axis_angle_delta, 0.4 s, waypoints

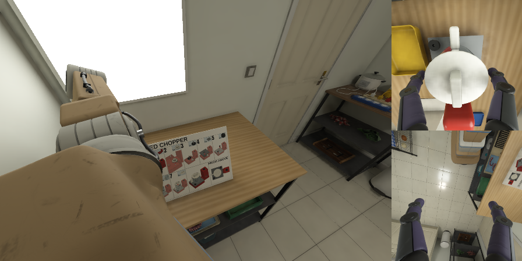R 410 -138 560, 0 0 -100, 0 100 0, 126, tips 0 -74 146, 0 74 147. L -65 707 106, 1 0 -100, 23 97 0, 126, tips 0 71 146, 0 -71 147. Base. Head 57 40. Camera 59 76 722, 41 64 -65, 84 -54 0

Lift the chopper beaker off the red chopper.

right position: 0.0 0.0 0.0
left position: 0.0 0.0 -0.1; rotation: 0.89 0.42 0.15 0.2; gripper: 11.9; thumb: 0.0 -0.5 0.0; index: 0.0 0.5 0.0
base: 0.0 0.0 0.0
